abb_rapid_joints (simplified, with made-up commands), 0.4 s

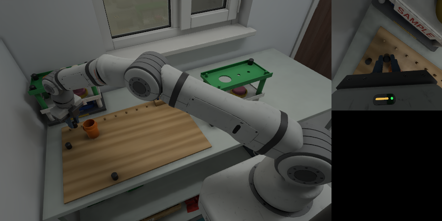R joints -45 66 45 -2 59 6, 617 542 77, 14 10 -99, 63 -78 1, 21. Torso joints 503. Base. Camera -70 375 674, 68 -25 -69, -38 -92 -5
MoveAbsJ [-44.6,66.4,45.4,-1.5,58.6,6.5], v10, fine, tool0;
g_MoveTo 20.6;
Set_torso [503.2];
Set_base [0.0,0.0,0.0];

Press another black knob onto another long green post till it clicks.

MoveAbsJ [-41.4,50.8,64.1,-1.6,55.3,7.9], v300, fine, tool0;
g_MoveTo 10.8;
Set_base [-0.1,0.0,0.0];
